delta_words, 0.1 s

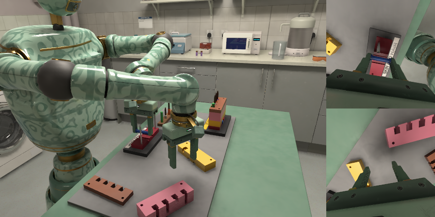R 45 393 546, 0 100 0, -84 -1 -54, 62. L -89 396 734, 0 100 1, -92 0 39, 53. Base. Camera 468, -1 39 92, 100 3 0

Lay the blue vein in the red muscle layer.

R right 0 L left 1 down 2 tipaway 0 close 6
